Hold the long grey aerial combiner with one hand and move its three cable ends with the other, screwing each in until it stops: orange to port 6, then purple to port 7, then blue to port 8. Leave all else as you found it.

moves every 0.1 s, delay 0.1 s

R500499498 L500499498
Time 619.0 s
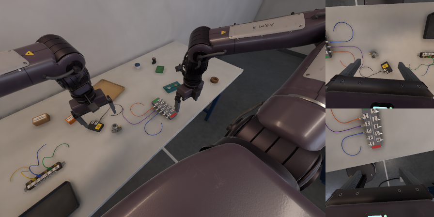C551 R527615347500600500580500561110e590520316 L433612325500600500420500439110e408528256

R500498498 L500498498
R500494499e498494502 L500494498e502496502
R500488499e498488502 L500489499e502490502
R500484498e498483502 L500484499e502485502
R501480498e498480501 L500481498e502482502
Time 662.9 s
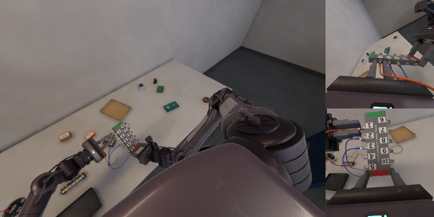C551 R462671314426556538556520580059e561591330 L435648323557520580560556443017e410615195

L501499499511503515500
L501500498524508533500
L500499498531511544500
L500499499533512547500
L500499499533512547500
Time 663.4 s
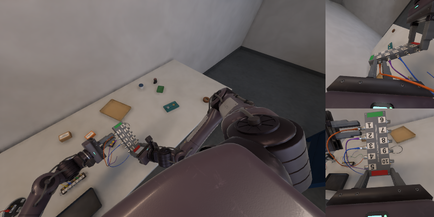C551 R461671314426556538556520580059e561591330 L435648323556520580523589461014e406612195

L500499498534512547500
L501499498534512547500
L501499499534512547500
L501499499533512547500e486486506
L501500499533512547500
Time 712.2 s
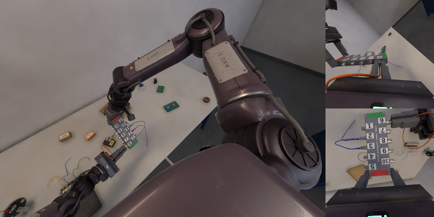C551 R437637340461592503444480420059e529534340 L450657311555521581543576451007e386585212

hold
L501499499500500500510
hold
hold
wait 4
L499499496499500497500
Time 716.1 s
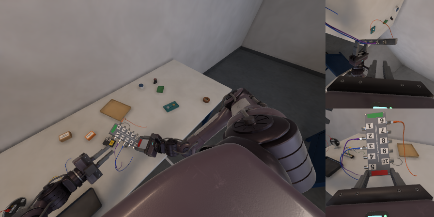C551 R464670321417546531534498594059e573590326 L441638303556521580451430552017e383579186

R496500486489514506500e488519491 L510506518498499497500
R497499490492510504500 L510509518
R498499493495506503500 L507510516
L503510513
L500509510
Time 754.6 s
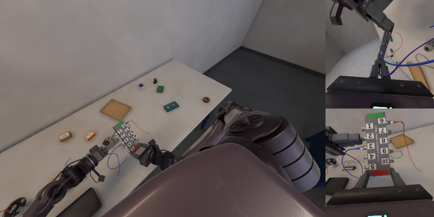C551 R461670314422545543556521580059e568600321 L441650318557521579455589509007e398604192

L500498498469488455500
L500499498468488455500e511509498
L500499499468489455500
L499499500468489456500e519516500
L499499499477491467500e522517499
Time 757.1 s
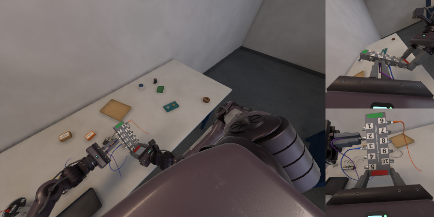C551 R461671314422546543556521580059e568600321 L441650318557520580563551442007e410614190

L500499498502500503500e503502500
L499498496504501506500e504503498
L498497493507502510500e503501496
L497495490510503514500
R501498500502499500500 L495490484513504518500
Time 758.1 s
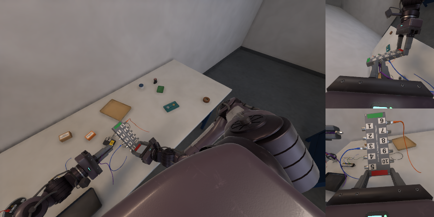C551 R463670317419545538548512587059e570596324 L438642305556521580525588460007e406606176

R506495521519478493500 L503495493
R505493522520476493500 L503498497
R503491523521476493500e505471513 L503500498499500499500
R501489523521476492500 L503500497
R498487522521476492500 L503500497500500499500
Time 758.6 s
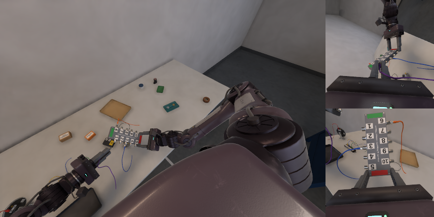C551 R465668328413546518505473596059e575581330 L438639301556521580518592464007e405603171

R495486520520476493500 L502500497500500499500
R493485519520476493500 L503500496499500498500
R492483518520476493500 L503500497
R490482516520476493500 L503500497
R487482514521476493500 L503500497499500499500
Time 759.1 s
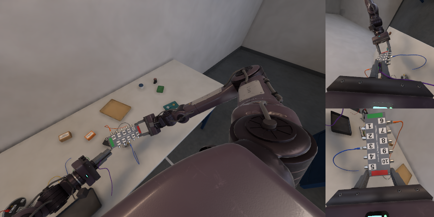C551 R462661340418557497457442569059e574568335 L440640300556520580520591463007e406603171

R485481511521476493500e477479513 L503500497
R484480508520476492500e473479513 L503499497500500499500
R483480506520477492500e473480511 L503499497500500499500
R483481502519476493500 L503500497
R483481500520476493500 L503500496499499499500
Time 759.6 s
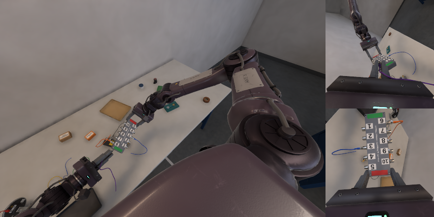C551 R454651346432573488426434514059e563557341 L441640299557520580521590462007e406603170

R482481498520476492500 L503500496
R482483495520476492500 L503500497500500499500
R482484493520476492500 L503500498499500498500
R483485490519477492500e458474498 L503502501497499496500
R484486489517479493500e462477496 L504504505496499494500
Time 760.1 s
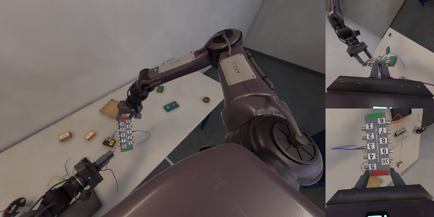C551 R444642345450586492425453453059e544545343 L443640298557520580524589461007e407603169

R487489490515482494500e468484495 L505507509494498491500
R491492491512485495500e473487494 L505508513491497488500
R495494493508489496500 L505510515490496486500
R498495495504493497500 L505510516489496486500
R499496498 L503510514489496486500
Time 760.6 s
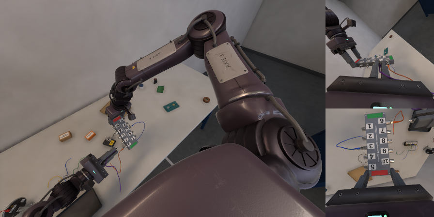C551 R437638340462592502442478422059e529535341 L445645304557519580542577452007e411609175

R501498499500499500500 L501510511490497486500
R502499499500500500500 L499509509490497487500
L499508507491497488500
L499506505493497491500e509508510
L500503503496498494500e509508508
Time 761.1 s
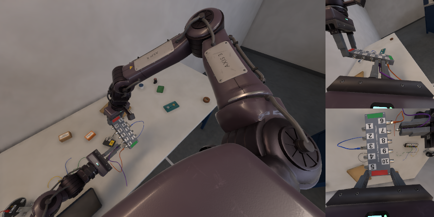C551 R437637340462593503444479420059e528534340 L445650310557520580562553442007e414615182

L500501501498499497500
hold
hold
hold
hold
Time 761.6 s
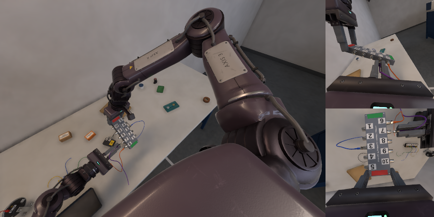C551 R437637340462593502444479420059e528534340 L444651312557520580567546441007e417616183

hold
hold
hold
hold
hold
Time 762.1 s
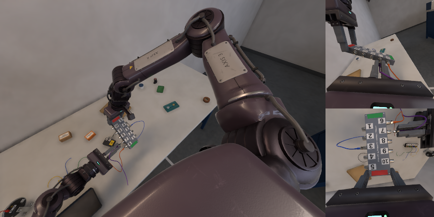C551 R437637340462593502444479420059e528534340 L444651312557520580566546441007e417616183

hold
L501500500
L502500500500500501500e506504504
L503500501e509505505
L504500502499500501500e507505506
L504501502
L504500502
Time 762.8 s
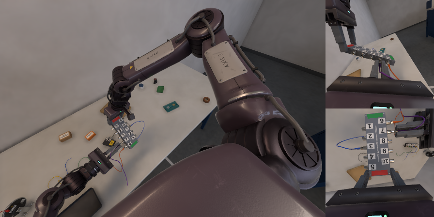C551 R437637340462593502444479420059e528534340 L445652313556521580566547441007e420618184

L503500503
L503500502
L502500501
L502500501
hold
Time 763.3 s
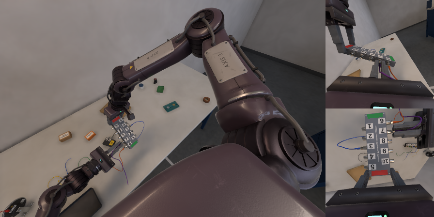C551 R437637340462593503444479420059e528534340 L446652314556521580566547441007e421619186

hold
L501499499
hold
hold
hold
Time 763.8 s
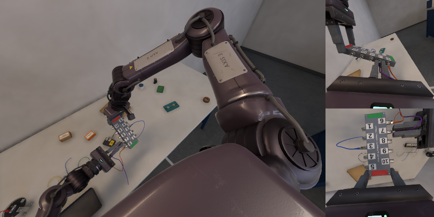C551 R437637340462593503444480420059e528534340 L446652314556521580566547441007e421619186

hold
hold
hold
hold
hold
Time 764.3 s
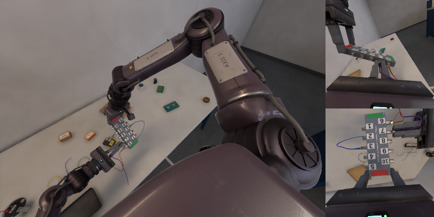C551 R437637340462593503444480420059e528534340 L446652314556521580566547441007e421619186

hold
L501499499514505520500
L501499499528510540500
L501499500533512546500
L501499500533513547500
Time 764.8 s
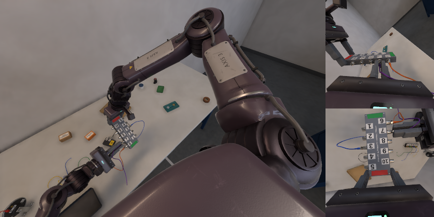C551 R437637340462593503444480420059e528534340 L446652314556522580535581454007e418617185

L501499499533513547500e479488504
L501499499533513547500
L501499499534513547500
L501499500534513547500
L501499500533512547500
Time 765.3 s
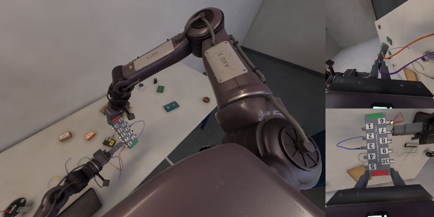C551 R437637340463593503444480420059e528534340 L446652314556521580448584514007e408611186

L501498500533512547500
L501498499533513547500
L501499499534513547500e486488509
L501499500534513547500
L501499500533512547500
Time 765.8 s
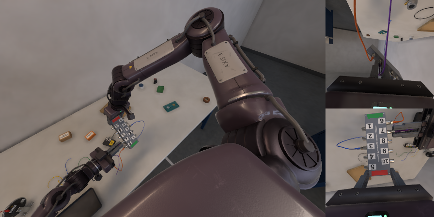C551 R437637340463593502444480420059e528534340 L446652314556521580420492559007e400605188

L502499499533512547500
L502499499534513547500
L502499499534513547500
L501499499533513547500
L501499499533512546500
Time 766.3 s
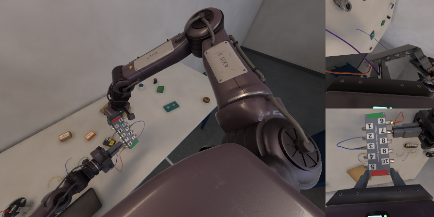C551 R437637340463593502444480420059e528534340 L446652314556522580483409537007e395600192

L502499499533513546500e491490511
L502499499533513547500
L501499499534513547500
L501500499534513547500
L502500499533513547500
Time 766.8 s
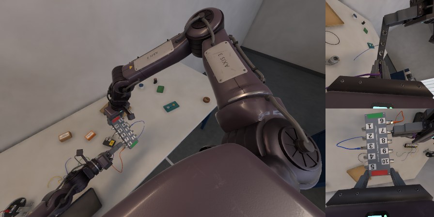C551 R437637340463593502444480420059e528534340 L446652314556521580565429473007e391595196

L502500499533513547500
L502500499533513547500
L501500499533513547500e494490513
L501499499531512544500
L501499499519507527500
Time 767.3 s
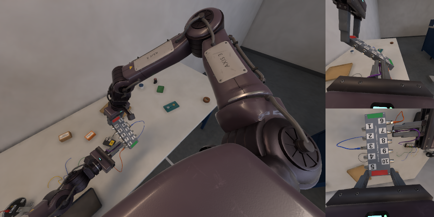C551 R437637340463593503444480420059e528534340 L446652314556521580575529440007e387590201

L501499499507503509500
hold
hold
hold
hold
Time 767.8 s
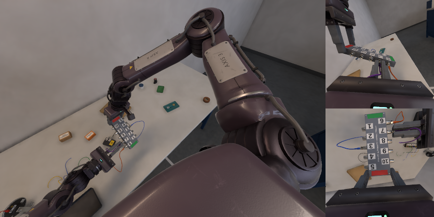C551 R437637340462593503444480420059e528534340 L446652314556521580566547441007e387588202

hold
hold
hold
hold
hold
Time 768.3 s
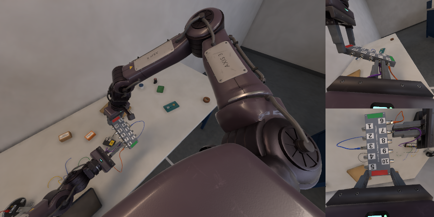C551 R437637340462593503444480420059e528534340 L446652314556521580566547441007e387588202

hold
hold
hold
hold
hold
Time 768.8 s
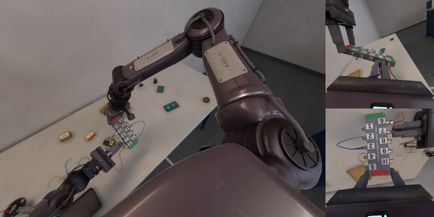C551 R437637340462593503444480420059e528534340 L446652314556521580566547441007e387588202

hold
hold
hold
hold
hold
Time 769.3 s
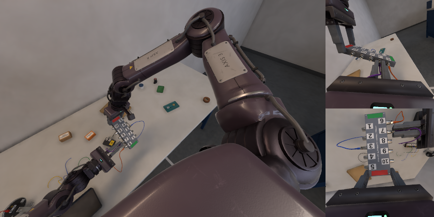C551 R437637340462593503444480420059e528534340 L446652314556521580566547441007e387588202

hold
hold
hold
hold
hold
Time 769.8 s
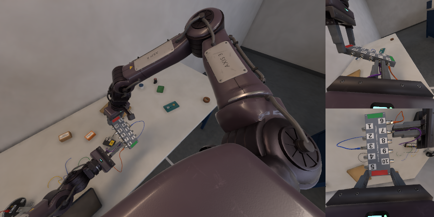C551 R437637340462593503444479420059e528534340 L446652314556521580566547441007e387588202

hold
hold
L501500499500500501510
L501500499500500501507
L501500499500500500500
hold
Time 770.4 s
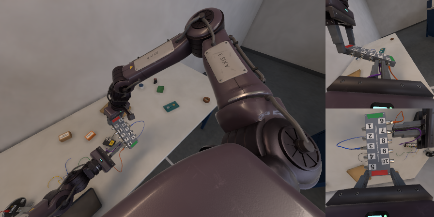C551 R437637340462593503444479420059e528534340 L446652314556521580566547441007e387588202

hold
R501498499
L502499499499499498500
L502499499487495482500
L501499499474490464500
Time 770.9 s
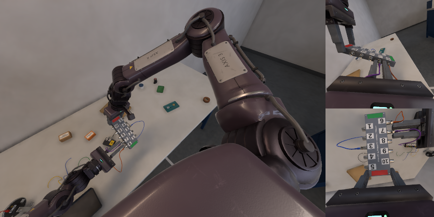C551 R437637340462593502444479420059e528534340 L446652314556521580567546441014e387589202

L500499499468488455500
L501499499467488453500
L501499499467487453500
L501499499467487454500e505507495
L501499499467488453500
